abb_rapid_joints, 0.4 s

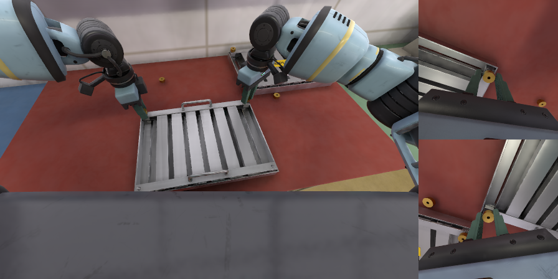R joints 113 27 -80 85 84 -96 -166, 569 -137 61, 0 0 -100, -68 73 0, 24. L joints 141 42 -120 105 -77 72 166, 507 224 59, 0 -1 -100, 94 33 0, 32. Torso joints 383. Base. Head 0 60. Camera 189 0 419, 50 0 -87, 0 -100 0
T_ROB_R: MoveAbsJ [112.8,27.1,-80.3,84.8,84.1,-96.5,-166.1], vmax, fine, tool0;
T_ROB_R: g_MoveTo 23.5;
T_ROB_L: MoveAbsJ [141.3,41.9,-119.7,104.8,-76.8,72.1,165.9], vmax, fine, tool0;
T_ROB_L: g_MoveTo 31.6;
Set_torso [383.3];
Set_base [0.0,0.0,0.0];
Set_head [0.0,60.0];

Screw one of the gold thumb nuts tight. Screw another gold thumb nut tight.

T_ROB_R: MoveAbsJ [112.9,27.1,-80.3,84.9,84.1,-96.5,-166.0], vmax, fine, tool0;
T_ROB_R: g_MoveTo 15.5;
T_ROB_L: MoveAbsJ [141.3,41.9,-119.7,104.8,-76.9,72.1,165.9], vmax, fine, tool0;
T_ROB_L: g_MoveTo 15.6;
Set_base [0.0,0.1,0.0];
Set_head [-0.1,60.0];
